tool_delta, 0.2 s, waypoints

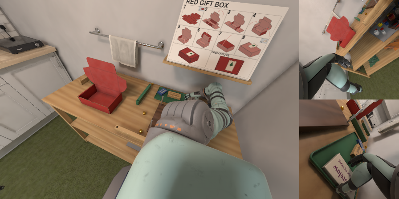R 382 572 565, 8 98 19, -93 1 36, 69, tips 12 -2 105, 18 80 105, 3 80 105. L -463 472 -21, -15 98 14, -14 12 -98, 63, tips 12 -2 104, 18 -77 106, 3 -78 105. Base. Head -66 44. Camera 595, 5 72 69, 100 -7 0

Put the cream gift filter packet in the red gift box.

R500505500t500499500i500500500m500501500 L500500500500500500501t500500500i500499500m500499500 B500500500 E501500
